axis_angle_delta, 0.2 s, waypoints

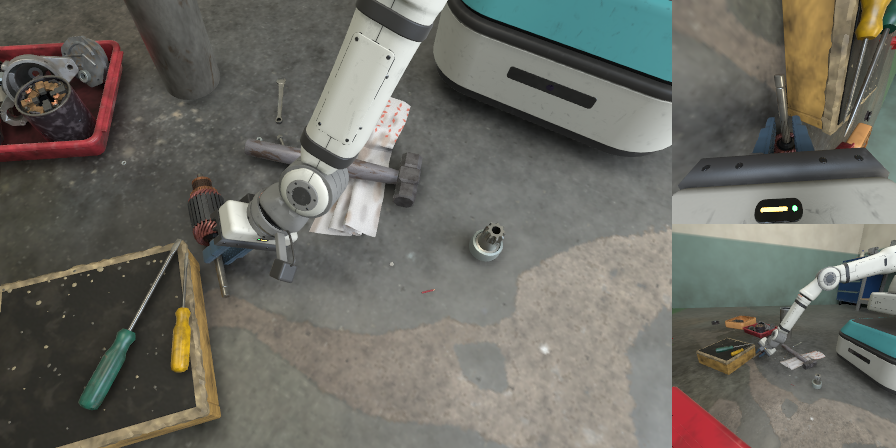R 738 -318 32, 46 -53 -72, 54 -48 69, 23. Camera 873 -23 646, -39 -25 -89, -52 86 -1

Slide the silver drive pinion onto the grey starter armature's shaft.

position: 0.0 0.0 0.0; rotation: 0.54 -0.84 0.01 0.5; gripper: 0.0
